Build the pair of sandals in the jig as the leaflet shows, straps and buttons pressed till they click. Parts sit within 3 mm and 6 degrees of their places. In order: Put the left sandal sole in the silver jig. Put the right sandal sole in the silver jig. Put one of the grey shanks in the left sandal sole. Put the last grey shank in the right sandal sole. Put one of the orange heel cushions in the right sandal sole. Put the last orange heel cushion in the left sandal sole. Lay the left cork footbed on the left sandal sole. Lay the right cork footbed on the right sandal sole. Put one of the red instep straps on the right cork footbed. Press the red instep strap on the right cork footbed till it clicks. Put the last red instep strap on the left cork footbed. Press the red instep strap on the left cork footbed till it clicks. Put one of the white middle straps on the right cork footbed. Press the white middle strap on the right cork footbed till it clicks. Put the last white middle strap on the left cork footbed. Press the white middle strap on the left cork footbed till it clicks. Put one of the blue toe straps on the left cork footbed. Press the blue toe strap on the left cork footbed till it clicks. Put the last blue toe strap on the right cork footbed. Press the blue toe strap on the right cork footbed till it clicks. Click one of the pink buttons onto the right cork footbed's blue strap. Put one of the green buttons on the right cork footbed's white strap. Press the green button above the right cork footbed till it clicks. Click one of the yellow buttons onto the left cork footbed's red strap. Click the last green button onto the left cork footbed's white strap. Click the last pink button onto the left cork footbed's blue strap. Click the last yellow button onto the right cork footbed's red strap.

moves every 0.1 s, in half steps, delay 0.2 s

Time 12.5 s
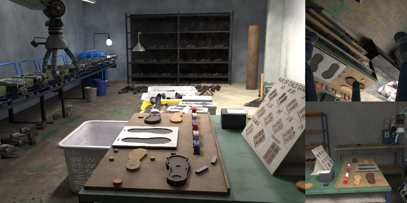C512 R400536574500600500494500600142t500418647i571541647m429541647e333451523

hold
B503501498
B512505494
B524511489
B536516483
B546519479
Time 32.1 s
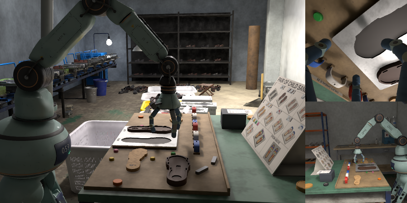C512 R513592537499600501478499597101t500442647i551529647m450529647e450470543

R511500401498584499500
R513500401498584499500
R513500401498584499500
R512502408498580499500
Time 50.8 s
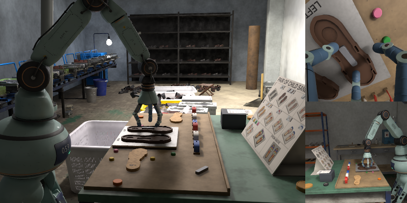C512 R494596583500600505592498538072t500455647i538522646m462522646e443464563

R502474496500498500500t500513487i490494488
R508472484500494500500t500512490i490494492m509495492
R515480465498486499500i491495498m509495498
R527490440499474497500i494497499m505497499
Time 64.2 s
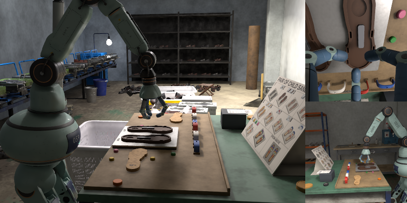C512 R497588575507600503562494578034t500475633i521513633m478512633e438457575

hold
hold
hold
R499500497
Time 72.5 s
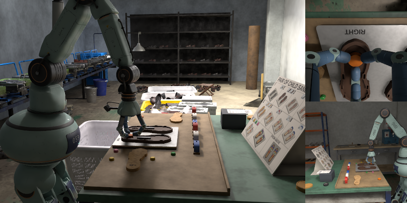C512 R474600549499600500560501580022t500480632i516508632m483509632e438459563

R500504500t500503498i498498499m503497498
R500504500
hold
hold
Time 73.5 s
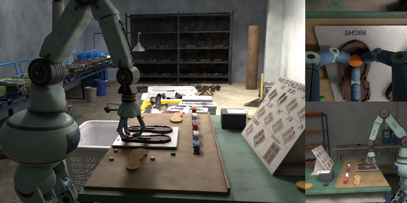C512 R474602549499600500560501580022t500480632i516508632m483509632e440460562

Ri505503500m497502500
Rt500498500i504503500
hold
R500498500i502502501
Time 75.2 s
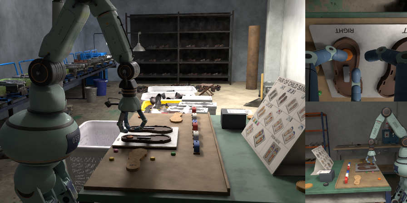C512 R475597556499600500560501580034t500475633i522513633m478512633e436457567

R509500622
R509500622503500499500
R509500622
R508500624
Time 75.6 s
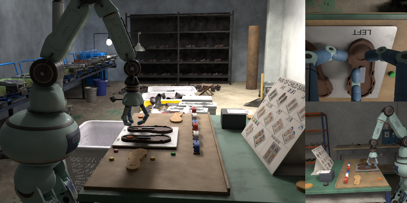C512 R477597581499600499560501580034t500475633i522513633m478512633e437457579

R508500624
R508502624
R510500625
R509500622
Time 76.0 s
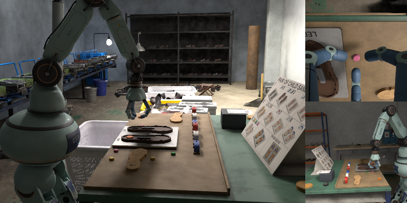C512 R479597607500600499560501580034t500475633i522513633m478512633e438459592

R508500615
R508502606503500499500
R507508581
R503516553
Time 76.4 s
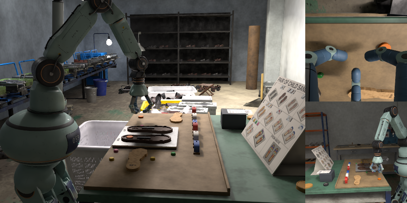C512 R481597633500600499560501580034t500475633i522513633m478512633e439463605

R503522526
R503524508
R500516500
R500506500
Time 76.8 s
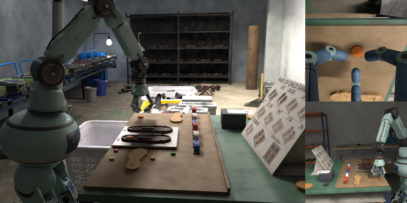C512 R482600646500600499560500580034t500475633i522513633m478512633e441468612

hold
hold
R500508500
R499518502
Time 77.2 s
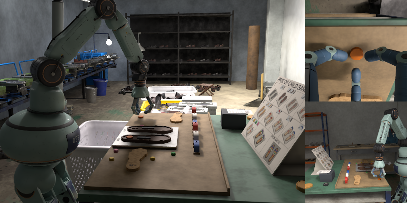C512 R482602646500600500560500580034t500475633i522513633m478512633e442469613

R501522503
R501520503
R500512500
hold
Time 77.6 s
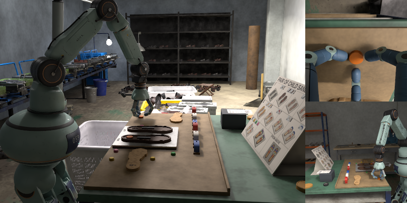C512 R482606647500600500560500580034t500475633i522513633m478512633e444471614

hold
hold
Rt500505500i496497500m504498500
hold
Rt500505500i495497500m504498500
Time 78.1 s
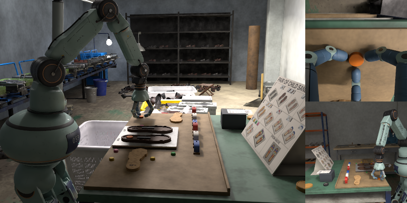C512 R482607647500600500560500580034t500475633i522513633m478512633e444472615

Rt500504500i495497500m504498500
Rt500503500m504498500
Rt500499499i499499499m501499499
Rt500501498i496498497m503498498
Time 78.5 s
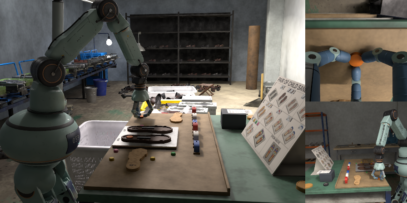C512 R482607647500600500560500580023t500480633i517510633m483510633e444472615

Rt500502498i495497496m504498497
Rt500501499i497499498m502499498
hold
hold
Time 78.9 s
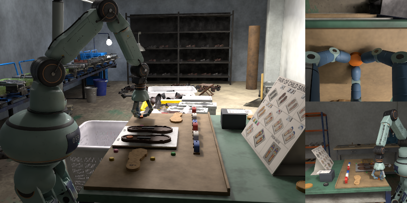C512 R482607647500600500560500580022t500480632i516509632m484509632e444472615

R500484500
R500468500
R499452497
R499448488i498498499
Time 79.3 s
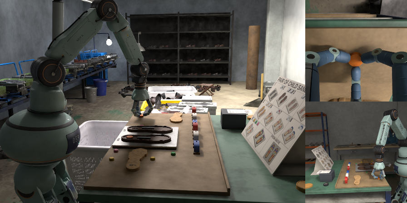C512 R482604647500600500560500580022t500480632i516509632m483509632e444471614

R498464468
R497486443
R497498414m502499499
R495500391
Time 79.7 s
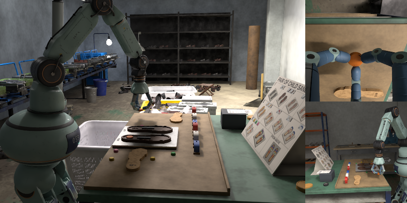C512 R482596642500600500560500580022t500480632i516509632m484509632e439465609

R494500381
R493500378
R494500379t500502499m503499499
R494500379i497498498m503498499
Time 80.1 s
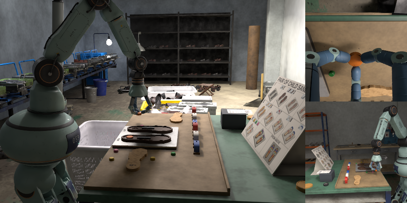C512 R480596618500600501560499580022t500480632i516509632m484509632e438460598

R494500381
R494502388
R496504409497498501500m503498498
R498508437
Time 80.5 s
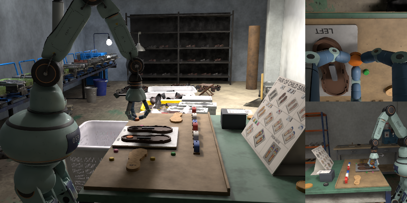C512 R479596592500600501560499580022t500480632i516509632m484509632e437457585

R499518466
R498522486m502499499
R500514496i498499499
hold
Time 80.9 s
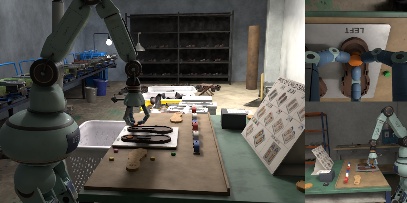C512 R478598581500600501559500581022t500480632i516509632m484509632e438457579

hold
hold
R501504503
R501506503
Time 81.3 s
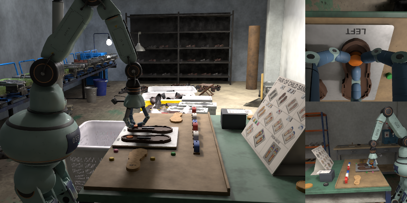C512 R478600580500600500559500581022t500480632i516509632m484509632e440458578

R500504500
R500504500
R500506500
R500506500
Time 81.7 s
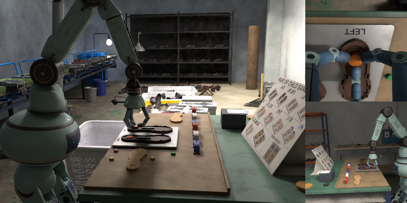C512 R478600580500600500559500581022t500480632i516509632m484509632e440459579

hold
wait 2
Rt500501499i499499499m501499499
Rt500501500i499500500m501500500
Rt500498500i502501500m498501500
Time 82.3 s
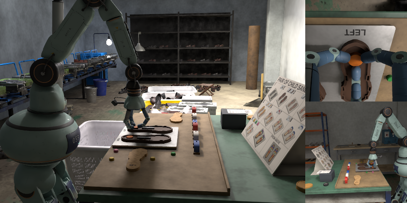C512 R478601580500600500559500581022t500480632i516509632m484509632e441459579

Rt500495500i504502500m496502500
Ri506503500m495503500
hold
Ri503502500
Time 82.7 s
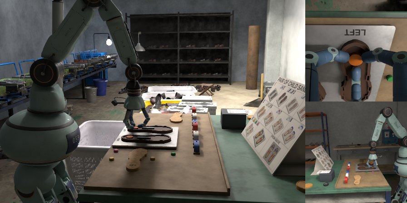C512 R478601580500600500559500581027t500477632i518510632m482510632e441459579

hold
hold
R500496500
R500492500
R500486500
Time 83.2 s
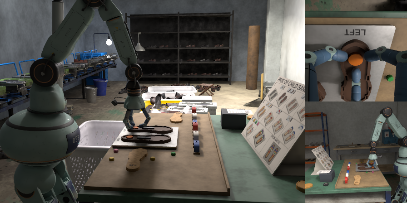C512 R478601580500600500559500581034t500475632i522512632m479512632e441459579

R500486500
hold
hold
hold
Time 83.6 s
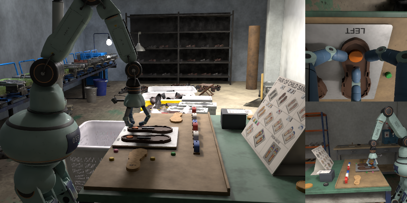C512 R478599580500600500559500581034t500475632i522512632m479512632e439458579

R499488493500504500500t500492503i508505503m492505503
R501478480500510500500t500491503
R502482454497524501500m493504502
R503494426494540499500
R505500398492554498500
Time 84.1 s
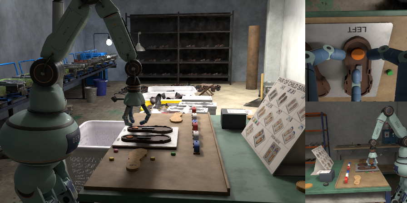C512 R478596579500600500562500579046t500469634i527515634m474515634e437457578

R507500381492562498500
R507500372490566497500
R506500374488568497500
R507500372487568496500
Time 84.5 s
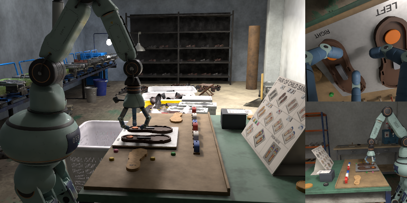C512 R479595558500600496587502550052t500466635i530517635m471517635e437457569

R506500374487566494500
R507500372488568492500
R505500371488568492500
R505500376488564492500
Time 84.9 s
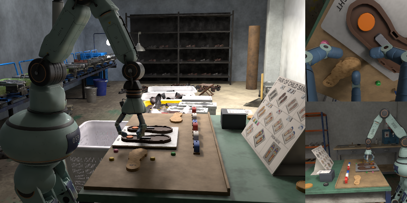C512 R480595530499599489600501502052t500466635i530517635m471517635e438460558

R508500384489560490500
R506506410491548491500
R503512439492532494500
R502520468495516497500
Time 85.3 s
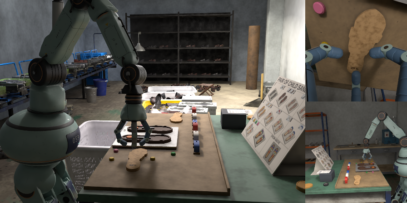C512 R481596504498598483589494455052t500466635i530517635m471517635e439465547

R503526488496506498500
R503518499
R499506502
hold
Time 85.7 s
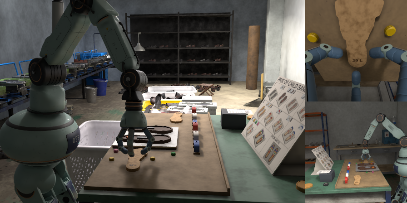C512 R481600495498598480581490442052t500466635i530517635m471517635e442469542

hold
R501510498
R501522498
R498528499
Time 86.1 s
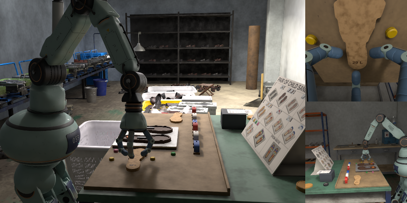C512 R481600495498598479581490442052t500466635i530517635m471517635e442469542

R498526499
R500514500
hold
hold
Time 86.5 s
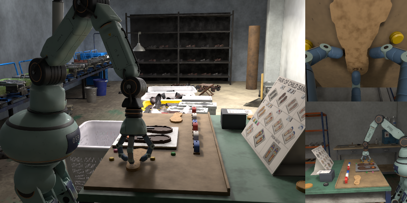C512 R481606495498598479581490442052t500466635i530517635m471517635e444472540

hold
Rt500512498i490494498m510494498
R500502500t500504498i497498499m503498499
Rt500504498i497499498m503499498
Rt500495500i497498497m502499498
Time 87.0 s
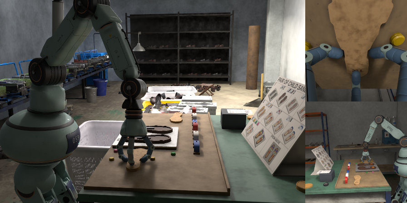C512 R481606495498598479581490442048t500468635i528516635m472516635e445473540

Rt500499500i493496496m506497497
Rt500502499i492495496m508495496
Ri495496499m506496498
Rt500505498
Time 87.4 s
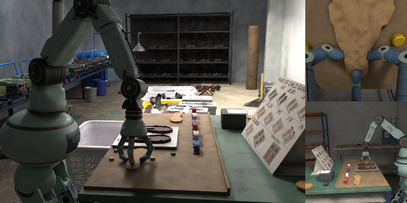C512 R481606495498598479581490442041t500468634i524514632m477513632e445473540

Rt500505497i497495499m502499500
Ri497494498
hold
hold
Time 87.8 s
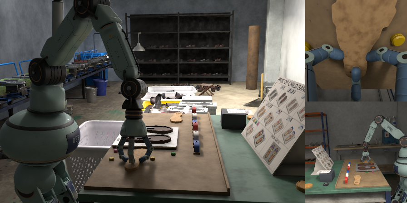C512 R481606495498598479581490442035t500469633i522514633m483510630e445473540

R500484500
R500468500
R500454504500502500500
R500448509501506498500t500504498i497492497
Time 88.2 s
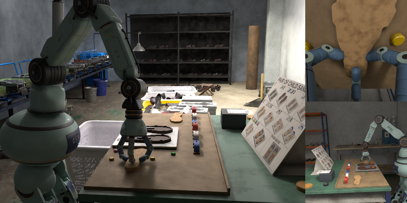C512 R481605495498598479581490442034t500469633i522514633m484509630e444472540

R501462530503516499500
R505484554504528500500
R507496581505542498500
R507500604505552498500
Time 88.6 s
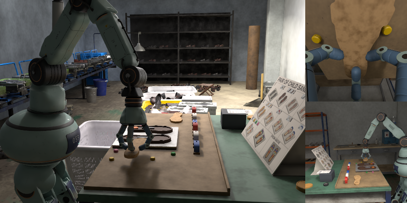C512 R481596498497598480577489437035t500469633i523513633m484509630e440466545

R508500615505558498500
R508500620505562498500
R507500622504562500500
R507500622504562500500
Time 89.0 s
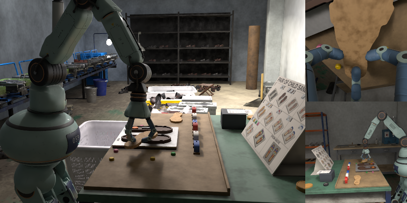C512 R483595519492599485549491414035t500469633i523513633m484509630e442464554

R506500619504562502500
R507500617504560502500
R508502620503562504500
R509502618500560504500
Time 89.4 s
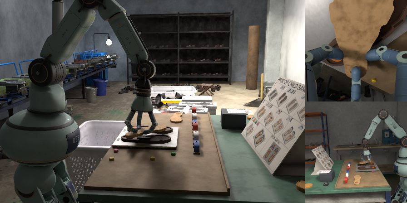C512 R484595545487599491505492400035t500469633i523513633m484509630e443462565

R508502606500554504500
R507504590500546504500
R505512563501532503500
R503516535501520503500
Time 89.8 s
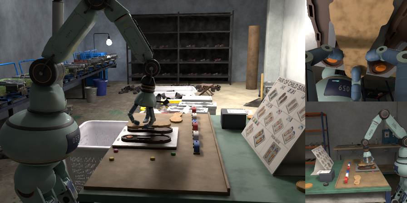C512 R486595570481598497463490408035t500469633i523513633m484509630e446463575

R501512516
hold
hold
hold
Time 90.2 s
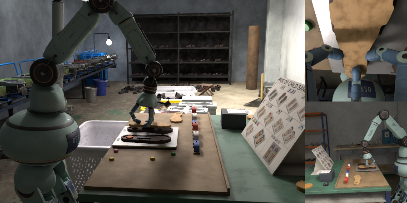C512 R487598580479598500448489415035t500469633i523513633m484509630e449466578

R498504499502504496500
R498508499503506495500
R498506499
R498504499
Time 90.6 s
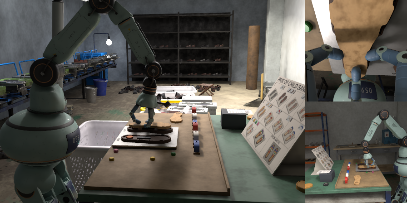C512 R486599580481598501446491416035t500469633i523513633m484509630e449465578

R500504500
R501504498
R501504498
R500504500
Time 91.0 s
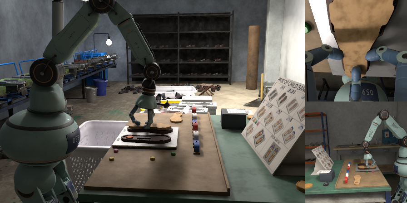C512 R486600580481598502445491417035t500469633i523513633m484509630e449466578

hold
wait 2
Rt500502499i498497499
Rt500499500i499500500
R500496500t500498503i502501500m498501500
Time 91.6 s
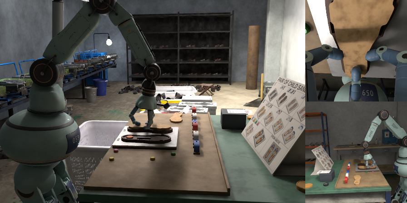C512 R486600579482598502445491417035t500469633i523513633m484509630e449466578

R500494500t500496506i504502500m496502500
R500488500t500495507i505502500m495503500
R500484500t500496504i504502500m495503500
Rt500499500i504503502m492504503
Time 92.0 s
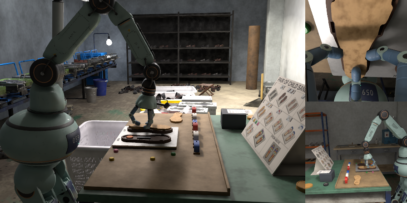C512 R486600579482598502445492417039t500466636i524514633m482510630e449466578

Rt500504495i503502502m493504504
R500500500m494504504
Rt500502497m496502502
R502498501m498501501
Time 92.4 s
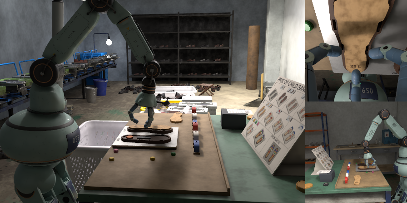C512 R486598579482598502445492417050t500464638i529517635m475514632e448464578

R504488506
R510480516501498498500
R525484541504494495500
R538494563507490495500
